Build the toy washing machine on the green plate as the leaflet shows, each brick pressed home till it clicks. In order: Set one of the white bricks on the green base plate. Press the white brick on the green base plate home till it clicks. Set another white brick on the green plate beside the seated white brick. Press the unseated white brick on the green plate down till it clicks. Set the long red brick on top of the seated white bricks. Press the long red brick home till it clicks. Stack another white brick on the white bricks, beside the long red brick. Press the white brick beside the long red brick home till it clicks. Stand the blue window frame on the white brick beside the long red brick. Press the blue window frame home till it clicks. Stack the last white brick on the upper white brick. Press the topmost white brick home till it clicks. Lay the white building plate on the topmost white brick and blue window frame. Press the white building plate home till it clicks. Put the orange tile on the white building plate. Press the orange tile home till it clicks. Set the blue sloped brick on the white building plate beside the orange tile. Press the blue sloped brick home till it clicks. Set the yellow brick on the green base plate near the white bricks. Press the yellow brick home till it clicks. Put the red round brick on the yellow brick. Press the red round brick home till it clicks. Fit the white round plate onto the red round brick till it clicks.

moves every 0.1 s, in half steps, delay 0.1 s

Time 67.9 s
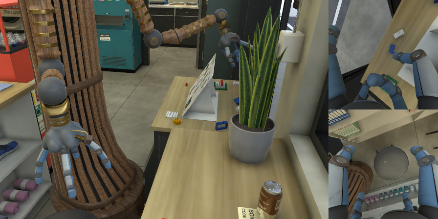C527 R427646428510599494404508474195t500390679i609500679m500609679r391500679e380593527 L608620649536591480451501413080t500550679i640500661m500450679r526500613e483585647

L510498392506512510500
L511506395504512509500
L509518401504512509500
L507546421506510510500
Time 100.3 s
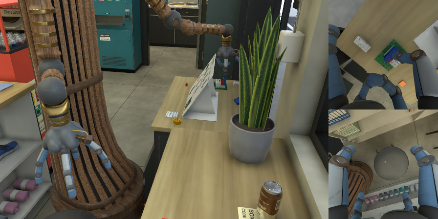C527 R427646428510599494404508474195t500390679i609500679m500609679r391500679e380593527 L606655712505600496482497402080t500550679i640500661m500450679r526500613e510562672

L422482531
L405488539
L397494541
L397498541
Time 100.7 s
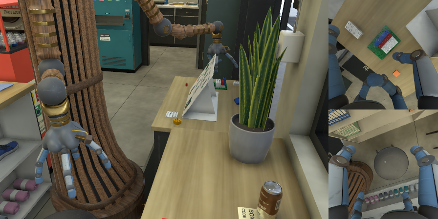C527 R427646428510599494404508474195t500390679i609500679m500609679r391500679e380593527 L589651719506600497482498402080t500550679i640500661m500450679r526500613e496572671

L397500544
L398500547e441526498
L399500550e446520501
L401500553e453516500
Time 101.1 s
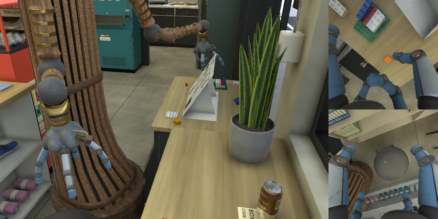C527 R427646428510599494404508474195t500390679i609500679m500609679r391500679e380593527 L567651729506600497482498402080t500550679i640500661m500450679r526500613e481580669

L407502559
L415502566
L430500568
L447498562
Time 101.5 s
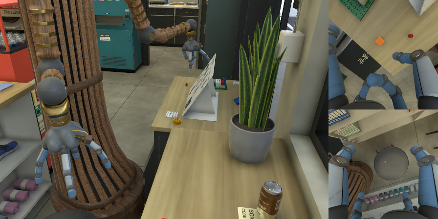C527 R427646428510599494404508474195t500390679i609500679m500609679r391500679e380593527 L547652743506600496482497402080t500550679i640500661m500450679r526500613e472583670

L469498537
hold
L498498499
hold
